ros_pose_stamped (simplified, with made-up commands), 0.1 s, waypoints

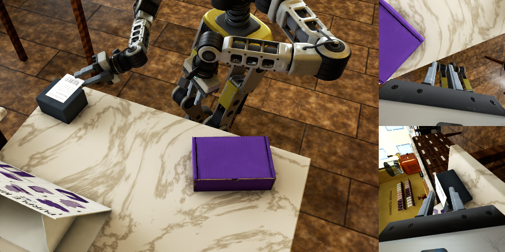R 579 -93 82, 86 -39 -33, -30 14 -95, 36. L 369 271 183, 9 -17 -98, -2 -99 17, 25. Base. Camera 820 834 987, -37 -48 -80, -80 59 2
right_pose: {position: {x: 0.5788, y: -0.0926, z: 0.0816}, orientation: {x: -0.441, y: 0.685, z: -0.488, w: 0.314}}
right_gripper: {position: 0.0360}
left_pose: {position: {x: 0.3685, y: 0.2715, z: 0.1833}, orientation: {x: 0.996, y: -0.006, z: 0.044, w: 0.083}}
left_gripper: {position: 0.0255}
base: {forward: 0.0000, left: 0.0000, turn_left: 0.000}

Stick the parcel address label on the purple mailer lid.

right_pose: {position: {x: 0.5783, y: -0.0927, z: 0.0815}, orientation: {x: -0.441, y: 0.685, z: -0.487, w: 0.314}}
right_gripper: {position: 0.0000}
left_pose: {position: {x: 0.3685, y: 0.2714, z: 0.1833}, orientation: {x: 0.996, y: -0.001, z: 0.041, w: 0.085}}
